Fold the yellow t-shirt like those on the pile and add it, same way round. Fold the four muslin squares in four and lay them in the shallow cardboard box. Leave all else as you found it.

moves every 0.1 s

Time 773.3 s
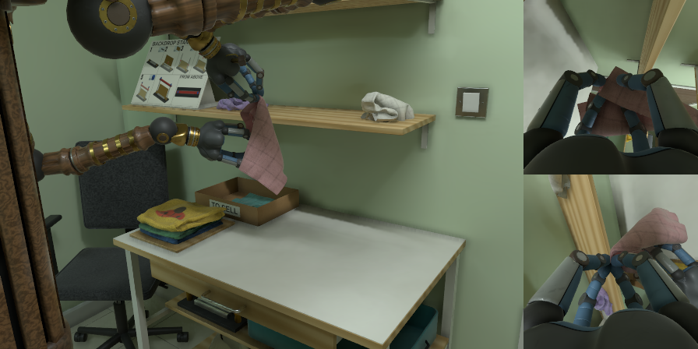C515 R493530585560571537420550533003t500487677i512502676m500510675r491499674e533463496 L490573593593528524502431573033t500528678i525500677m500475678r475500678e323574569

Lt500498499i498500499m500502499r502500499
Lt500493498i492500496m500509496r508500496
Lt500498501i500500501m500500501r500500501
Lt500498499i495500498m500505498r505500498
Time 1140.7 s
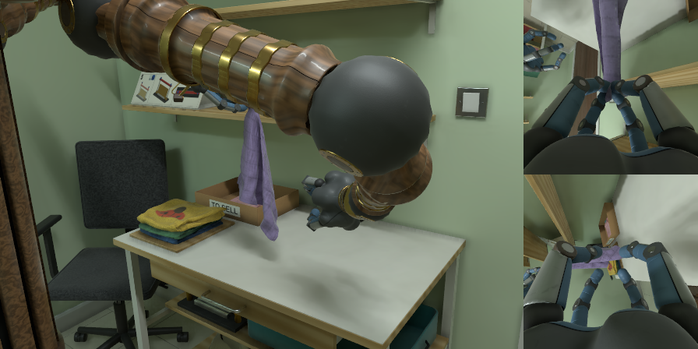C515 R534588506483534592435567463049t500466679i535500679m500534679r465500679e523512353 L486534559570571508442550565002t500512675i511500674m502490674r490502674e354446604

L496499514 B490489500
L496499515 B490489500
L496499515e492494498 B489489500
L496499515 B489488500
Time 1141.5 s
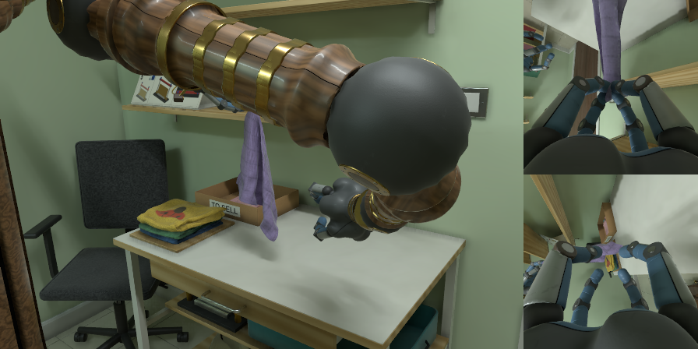C515 R537588493483534592435567463049t500466679i535500679m500534679r465500679e525512340 L486534559570571508442550565002t500512675i511500674m502490674r490502674e348442589

L496499516 B488488500
L496499516 B488488500
L495499515 B489488500
L496499515e497493497 B489489500
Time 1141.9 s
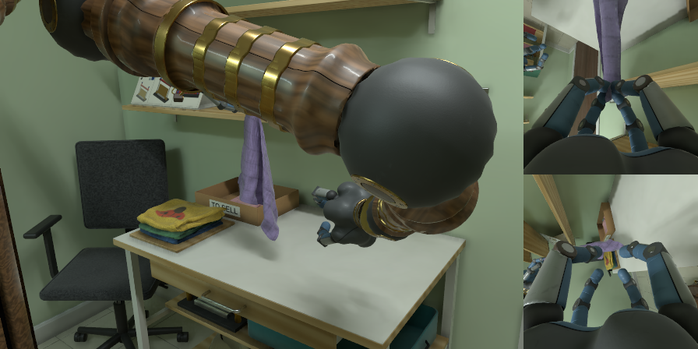C515 R538588485483534592435567463049t500466679i535500679m500534679r465500679e527512332 L486534559570571508442550565002t500512675i511500674m502490674r490502674e346440581

L497500515e499492497 B489489500
L496500515 B490489500
L496499514 B491490500
L496499513 B491490500
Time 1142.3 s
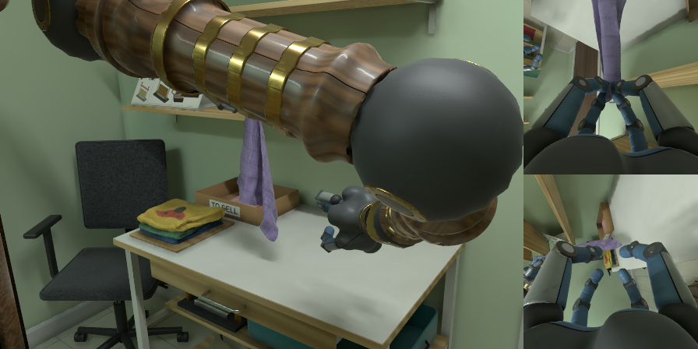C515 R539588479483534592435567463049t500466679i535500679m500534679r465500679e528512326 L486534559570571508442550565002t500512675i511500674m502490674r490502674e345437573

L496499513 B491490500
L496499512 B491491500
L496499511 B492492500
L496499510 B493493500
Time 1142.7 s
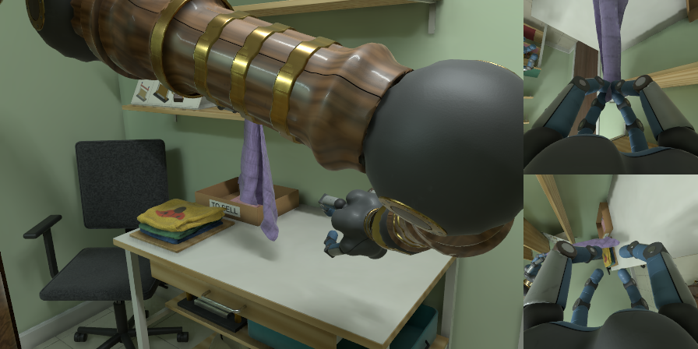C515 R540588473483534592435567463049t500466679i535500679m500534679r465500679e528512320 L486534559570571508442550565002t500512675i511500674m502490674r490502674e345435566

L497499509 B493493500
L498500508 B494494500
L498499507 B495494500
L497499506 B496495500
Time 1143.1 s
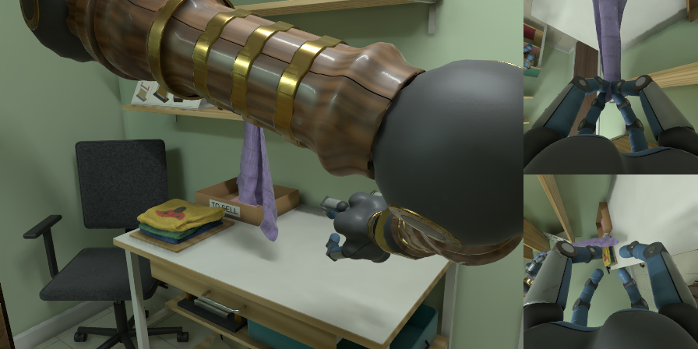C515 R540588469483534592435567463049t500466679i535500679m500534679r465500679e529512316 L486534559570571508442550565002t500512675i511500674m502490674r490502674e346433562

L497499504 B496496500
L498499503 B497497500
L497500503
B499499500
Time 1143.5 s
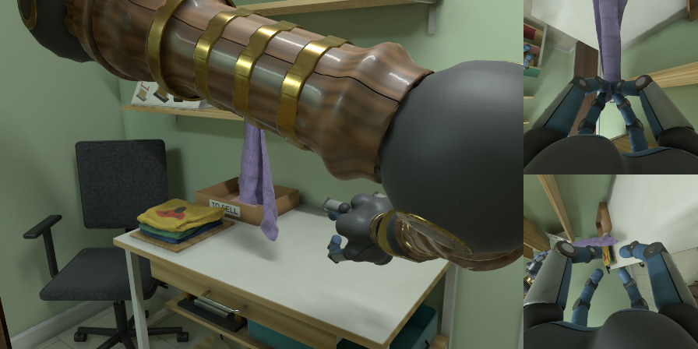C515 R541588467483534592435567463049t500466679i535500679m500534679r465500679e529512315 L486534558570571508442550565002t500512675i511500674m502490674r490502674e346432559

hold
hold
hold
hold
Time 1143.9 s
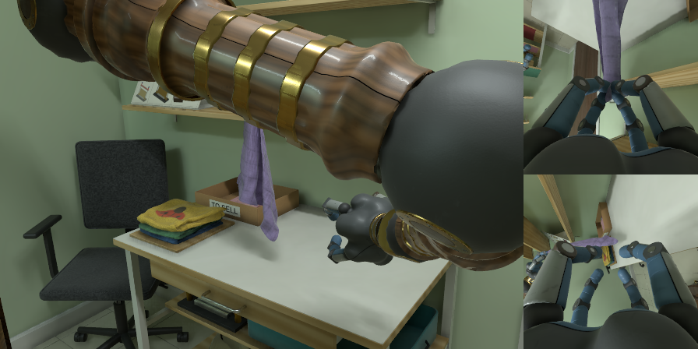C515 R541588467483534592435567463049t500466679i535500679m500534679r465500679e529512314 L486534559570571508442550565002t500512675i511500674m502490674r490502674e346432559

hold
hold
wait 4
L498499500502503500500e501501501
L497499500505506500500e500503501
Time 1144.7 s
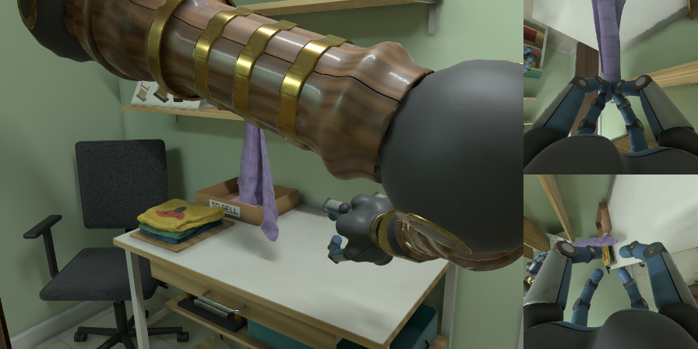C515 R541588467483534592435567463049t500466679i535500679m500534679r465500679e529512314 L486534559570571507444548568002t500512675i511500674m502490674r490502674e346432559

L497500499508508500500e499505502
L497500498509510500500e498506503
L497499499510512500500e497506503
L497499499510512499500e497505502
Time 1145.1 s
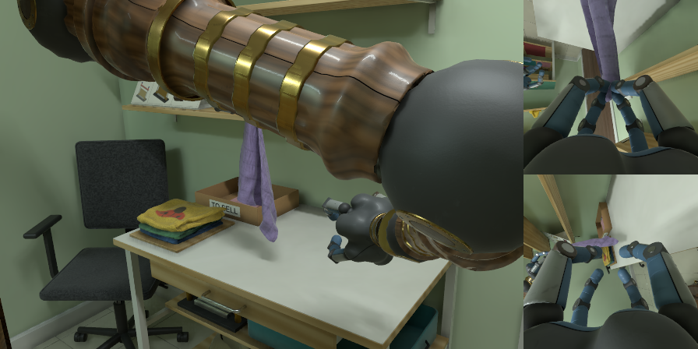C515 R541588467483534592435567463049t500466679i535500679m500534679r465500679e529512314 L485534558571570506456537582002t500512675i511501674m502490674r490502674e344434560

L497499499510512499500e498505502
L497499499510512500500e497506503
L497499499510512500500e498506503
L497500499510512500500e499505502
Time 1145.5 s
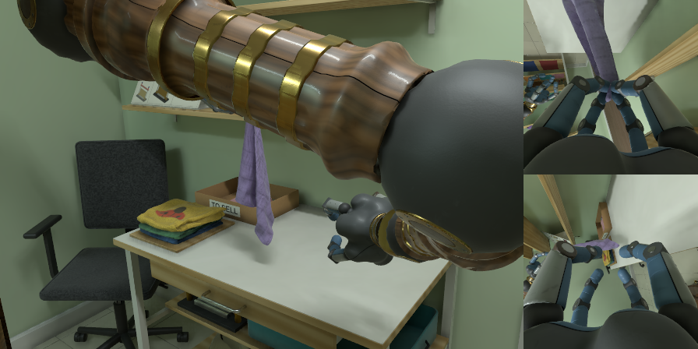C515 R541588467483534592435567463049t500466679i535500679m500534679r465500679e529512314 L485534558572570504473523593001t500512675i511501674m502490674r490501674e341437561

L497499498510512500500e499506502
L497499498510512500500e497508503
L497499499511512500500e496510504
L497500499511512500500e497510504
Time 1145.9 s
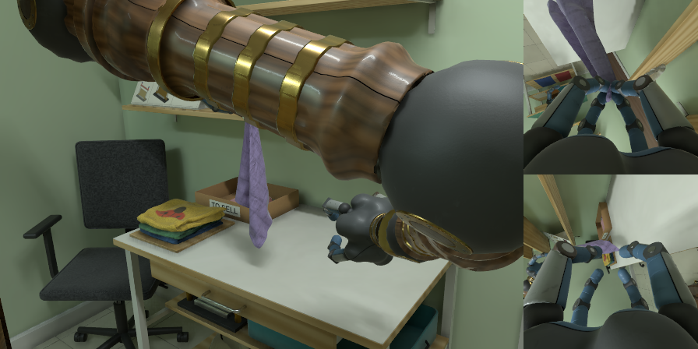C515 R541588467483534592435567463049t500466679i535500679m500534679r465500679e529512314 L484534557572570502491507599001t500511675i511501674m502491674r490501674e339440562

L497500499510511499500t500485490e496512504
L498499498510511498500e494516505
L498499498510512499500e494518506
L497500499510512499500e494519506
